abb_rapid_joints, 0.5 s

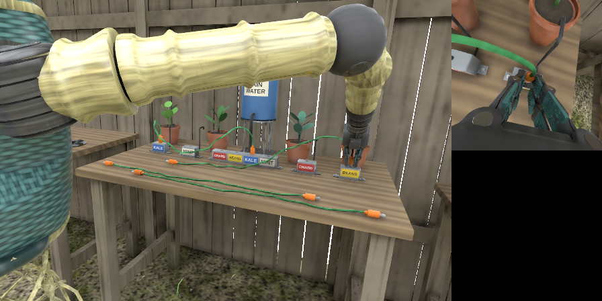R joints 107 46 50 69 -66 -39 -3, 1002 -463 82, 49 15 -86, 29 -96 0, 17. Torso joints 616. Camera -117 -751 377, 76 60 -25, 62 -78 3
MoveAbsJ [107.3,46.1,49.7,68.7,-65.6,-39.0,-3.5], vmax, fine, tool0;
g_MoveTo 16.9;
Set_torso [616.0];

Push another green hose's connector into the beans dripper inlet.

MoveAbsJ [104.0,44.8,51.0,65.9,-65.0,-40.2,-4.6], vmax, fine, tool0;
g_MoveTo 0.4;
Set_torso [615.0];
